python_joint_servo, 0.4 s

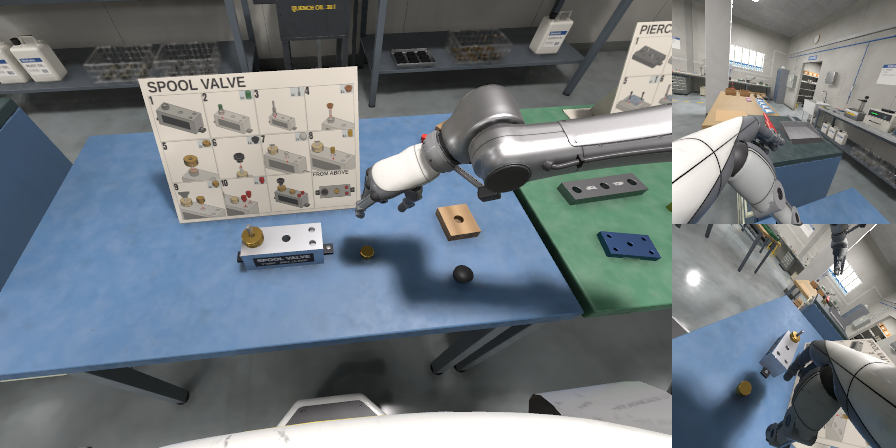R joints 70 74 -81 139 77 -35 -15, 478 -130 120, 20 4 -98, -6 100 3, 43, tips 12 10 134, 16 92 135, 7 47 80, -11 43 71. L joints -29 80 58 144 -135 98 -57, 412 514 330, 75 6 -66, -7 -98 -18, 104, tips 9 10 133, 25 -112 135, 6 -113 135, -11 -113 131. Torso joints 738. Base. Head -6 54. Camera 126 -6 577, 58 -6 -81, -10 -100 0
right.servo_j([1.216, 1.291, -1.422, 2.431, 1.343, -0.619, -0.262])
right.gripper.move(0.043)
right.move_thumb(0.012, 0.010, 0.134)
right.move_index(0.016, 0.092, 0.135)
right.move_middle(0.007, 0.047, 0.080)
right.move_ring(-0.011, 0.043, 0.071)
left.servo_j([-0.508, 1.402, 1.015, 2.510, -2.358, 1.712, -1.003])
left.gripper.move(0.104)
left.move_thumb(0.009, 0.010, 0.133)
left.move_index(0.025, -0.112, 0.135)
left.move_middle(0.006, -0.113, 0.135)
left.move_ring(-0.011, -0.113, 0.131)
torso.move(0.738)
base.move(0.000, 0.000, 0.000)
head.move(-0.100, 0.942)

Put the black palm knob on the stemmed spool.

right.servo_j([1.166, 1.505, -1.404, 2.405, 1.893, -0.640, -1.091])
right.gripper.move(0.044)
left.servo_j([-0.508, 1.404, 1.014, 2.510, -2.358, 1.713, -1.002])
head.move(-0.097, 0.941)
